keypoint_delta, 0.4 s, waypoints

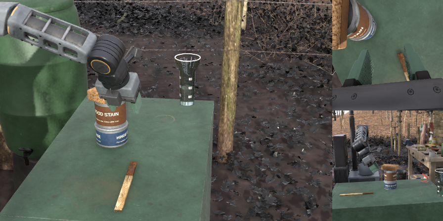R -106 500 1181, 16 85 49, 95 0 -30, 53. Camera 1561, 0 40 92, 100 0 0

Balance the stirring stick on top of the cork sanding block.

R523589475481501489475501517
